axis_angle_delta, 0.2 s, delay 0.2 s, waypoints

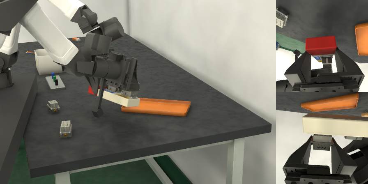R 504 36 133, 71 62 -33, -64 76 7, 50. L 413 110 98, 20 -56 -80, 73 63 -27, 58. Camera 388 -1204 559, 10 94 -34, 99 -12 -3

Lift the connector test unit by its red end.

right position: -0.2 -0.5 -0.7; rotation: -0.65 0.73 -0.20 1.1; gripper: 4.0
left gripper: 4.8
